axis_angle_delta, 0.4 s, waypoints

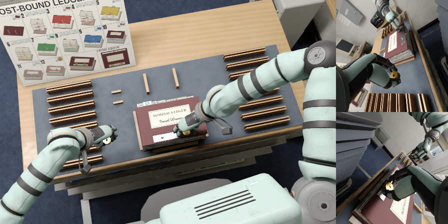R 327 -38 96, 0 0 -100, -6 100 0, 17, tips 13 23 104, 20 54 104, 5 53 104. L 344 213 125, 0 0 -100, -50 87 0, 17, tips 13 -23 104, 20 -52 105, 5 -54 105. Base. Camera 57 90 1132, 32 -8 -95, -21 -98 1

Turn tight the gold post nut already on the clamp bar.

right position: 0.1 0.0 0.2; rotation: -0.01 -0.02 -1.00 10.6; gripper: 0.3; thumb: 0.2 1.5 -0.5; index: -0.1 -0.6 -0.2; middle: 0.0 -0.5 -0.2
left position: -0.1 0.3 0.0; rotation: -0.87 -0.49 -0.01 0.1; gripper: 0.2; thumb: 0.0 -1.0 -0.2; index: -0.1 0.3 -0.1; middle: 0.0 0.6 -0.2
base: 0.0 0.0 0.0
